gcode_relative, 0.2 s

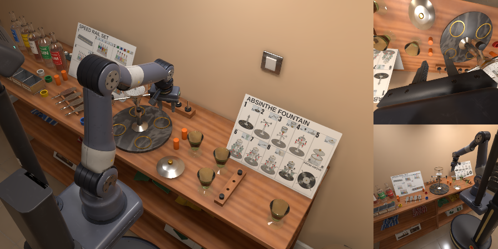R 490 38 276, 17 8 -98, -41 91 0, 42. Base. Camera -369 -670 1290, 58 41 -71, 58 -82 0

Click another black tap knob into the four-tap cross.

G91 G1 X14.7 Y-54.3 Z-7.5 A-0.7 B1.5 C-14.4 S42.1
